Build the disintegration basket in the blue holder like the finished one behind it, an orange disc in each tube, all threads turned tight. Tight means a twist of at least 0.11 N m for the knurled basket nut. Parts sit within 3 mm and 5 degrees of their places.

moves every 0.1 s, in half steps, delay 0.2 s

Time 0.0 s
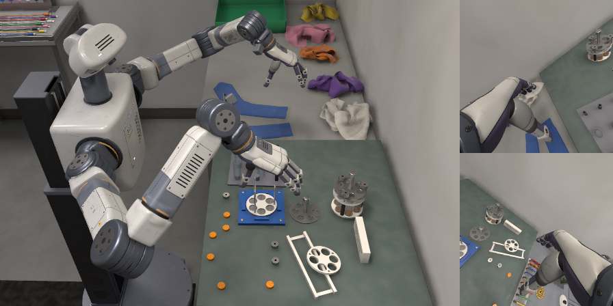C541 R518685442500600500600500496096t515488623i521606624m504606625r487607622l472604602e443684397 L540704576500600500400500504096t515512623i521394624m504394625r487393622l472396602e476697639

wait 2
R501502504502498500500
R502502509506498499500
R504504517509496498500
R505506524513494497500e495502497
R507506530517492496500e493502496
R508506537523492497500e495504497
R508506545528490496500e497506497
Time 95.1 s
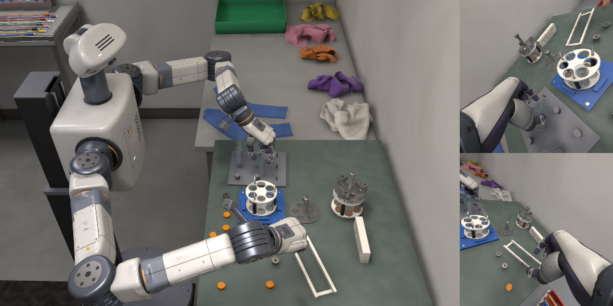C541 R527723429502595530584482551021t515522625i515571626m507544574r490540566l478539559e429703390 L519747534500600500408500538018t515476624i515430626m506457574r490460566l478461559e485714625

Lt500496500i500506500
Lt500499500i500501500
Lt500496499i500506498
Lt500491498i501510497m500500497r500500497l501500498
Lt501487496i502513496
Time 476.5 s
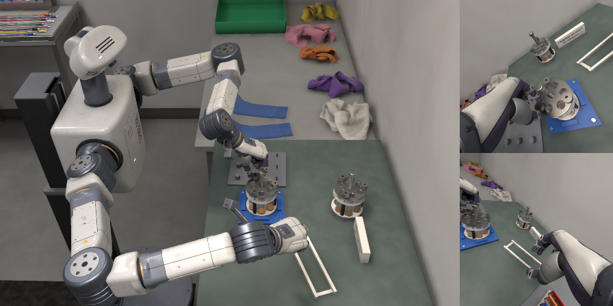C541 R527723429501595531584482551038t514520625i524573625m506573625r490540566l478539560e427697390 L513741509500600500401500483004t507466625i523440625m507455571r490459564l479460558e495689588

Lt496498500i503501500
Lt495500499i505499499
Lt496502500i503498500
Lt502505500i498495500
Lt509508500i492493500
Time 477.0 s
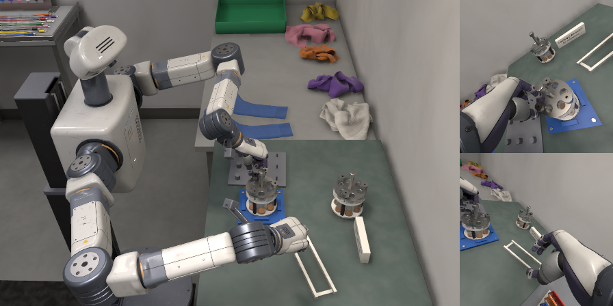C541 R527723429501595531584482551038t514520625i524573625m506573625r490540566l478539560e427697390 L513741509500600500401500483000t500463625i529441625m507455571r490459564l479460558e495689588

Lt513507500i487493500
Lt512504500i489497500
Lt507498499i494502499
Lt503492499i499508499
Lt501489498i501511498
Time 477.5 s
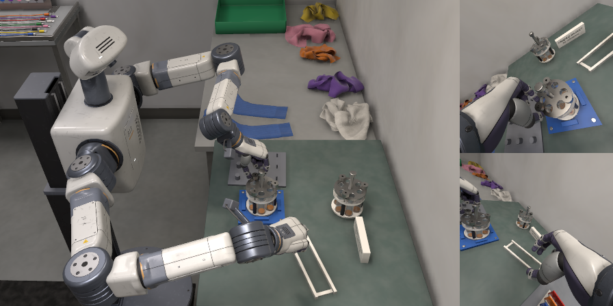C541 R527723429501595531584482551038t514520625i524573625m506573625r490540566l478539560e427697390 L513741509500600500401500483012t514471625i516433626m507455571r490459564l479460558e495689588

Lt499489498i501510498
hold
Lt498490498i502508498
Lt498489498i504509498
Lt497488498i505509498
Lt496487498i505510498
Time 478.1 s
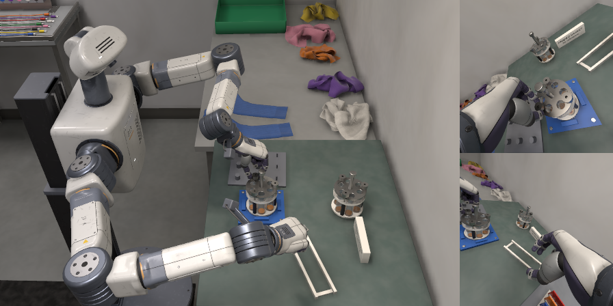C541 R527723429501595531584482551038t514520625i524573625m506573625r490540566l478539560e427697390 L513741509500600500401500483007t513468625i516438625m507455571r490459564l479460558e495689588

Lt497487498i504511497
Lt498487498i502511497
Lt499487498
Lt495496499i502502500
Lt494499499i504499500
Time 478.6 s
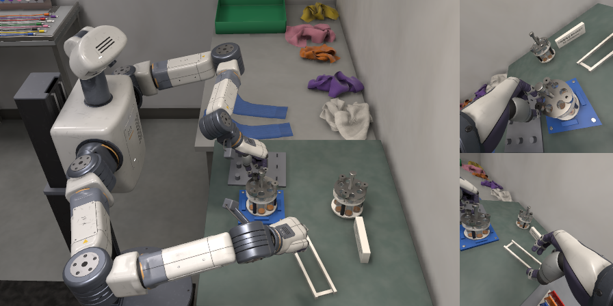C541 R527723429501595531584482551038t514520625i524573625m506573625r490540566l478539560e427697390 L513741509500600500401500483002t506465626i525441626m507455571r490459564l479460558e495689588

Lt495500499i505498500
Lt500503500i501496500
Lt506507500i494493500
Lt512508500i488493500
Lt513506500i487495500
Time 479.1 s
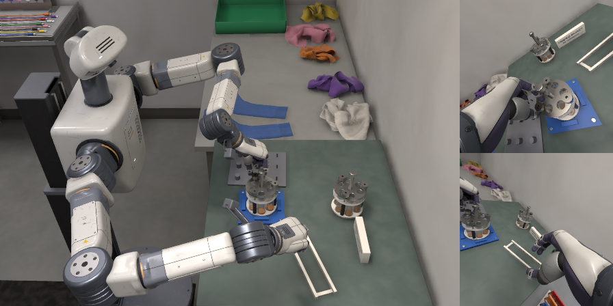C541 R527723429501595531584482551038t514520625i524573625m506573625r490540566l478539560e427697390 L513741509500600500401500483003t501465625i529438626m507455571r490459564l479460558e495689588

Lt509501499i492501499
Lt504494499i497507499
Lt502489498i501511498
Lt499489498i502511498
hold
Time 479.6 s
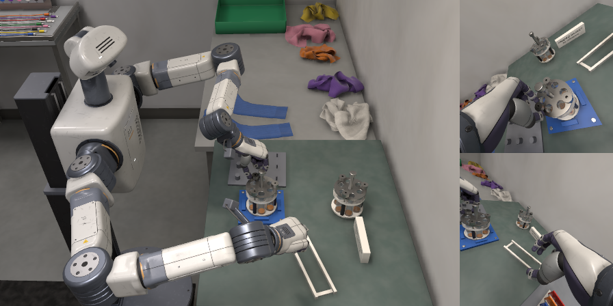C541 R527723429501595531584482551038t514520625i524573625m506573625r490540566l478539560e427697390 L513741509500600500401500483009t515469625i515437625m507455571r490459564l479460558e495689588

Lt498490498i502508498
Lt497489498i503508498
Lt496488498i504509498
Lt496487498i504509498
Lt496487497i504510497
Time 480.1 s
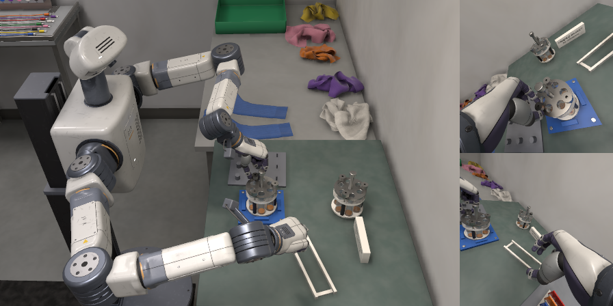C541 R527723429501595531584482551038t514520625i524573625m506573625r490540566l478539560e427697390 L513741509500600500401500483007t513468625i518438625m507455571r490459564l479460558e495689588

Lt497486498i503511497
Li502511497
Lt494495499i503503500
Lt493496499i503501500
Lt492498498i504499499
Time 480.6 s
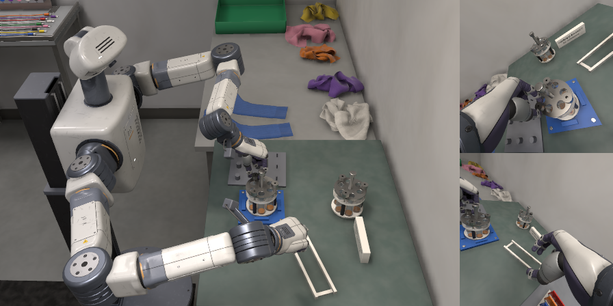C541 R527723429501595531584482551038t514520625i524573625m506573625r490540566l478539560e427697390 L513741509500600500401500483003t507466626i526441626m507455571r490459564l479460558e495689588

Lt497501499i502498499
Lt503506500i497494500
Lt510508500i490493500
Lt514507500i487494500
Lt511503500i490498500
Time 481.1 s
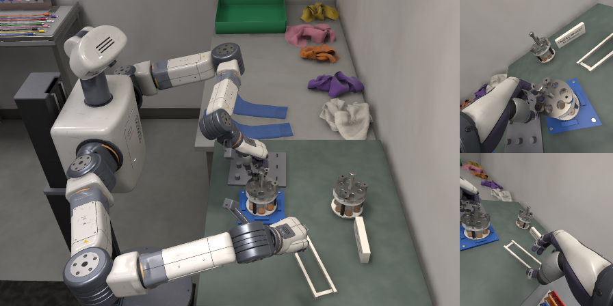C541 R527723429501595531584482551038t514520625i524573625m506573625r490540566l478539560e427697390 L513741509500600500401500483006t502466625i527437625m507455571r490459564l479460558e495689588

Lt506497500i495504500
Lt503491499i500509499
Lt501488498i501512498
Lt499489498
Li502509498
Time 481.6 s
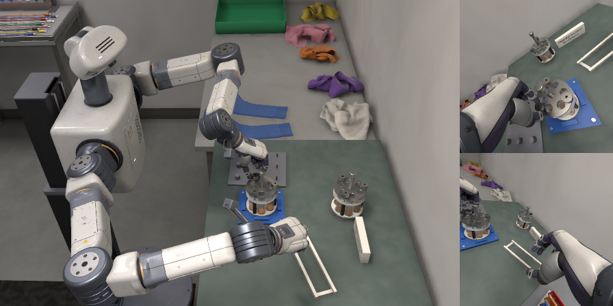C541 R527723429501595531584482551038t514520625i524573625m506573625r490540566l478539560e427697390 L513741509500600500401500483008t515469625i515437625m507455571r490459564l479460558e495689588

Lt498490498i503509498
Lt497489497i504509497
Lt496488497i504510497
Lt496487498i504510497
L500500500t497486498i504510497
Li503511497
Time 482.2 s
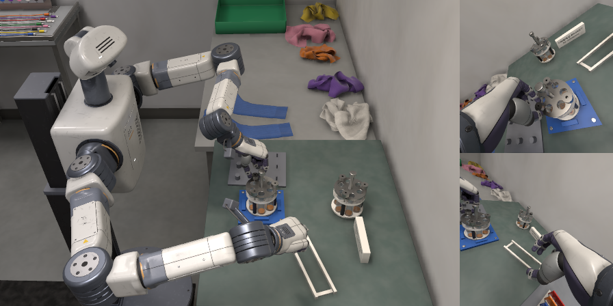C541 R527723429501595531584482551038t514520625i524573625m506573625r490540566l478539560e427697390 L513741509500600500401500483005t510467625i520439625m507455571r490459564l479460558e495689588

Lt499487498
Lt494496499i503502500
Lt492498499i504500500
Lt494499499i504499500
Lt500504500i499496500
